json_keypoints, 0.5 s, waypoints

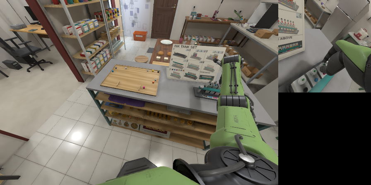R 497 -721 128, 1 -7 -100, 7 -100 7, 3, tips 15 34 124, 16 59 125, 7 45 63, -10 43 56. Base. Camera 127 -17 584, 65 -14 -75, -21 -98 0
{"arm": {"points": [496.1, -712.6, 247.3, 496.2, -709.2, 126.7, 497.7, -732.1, 128.3], "thumb": [15.1, 34.0, 124.1], "index": [16.4, 59.4, 125.2], "middle": [6.9, 44.6, 63.1], "ring": [-10.1, 42.7, 56.0]}, "base": [0.0, 0.0, 0.000]}

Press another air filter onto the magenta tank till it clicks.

{"arm": {"points": [496.1, -713.2, 245.0, 496.4, -711.0, 124.6, 497.6, -730.9, 125.9], "thumb": [16.2, 44.7, 121.0], "index": [18.0, 48.8, 121.2], "middle": [6.9, 44.5, 63.9], "ring": [-10.1, 42.8, 56.0]}}
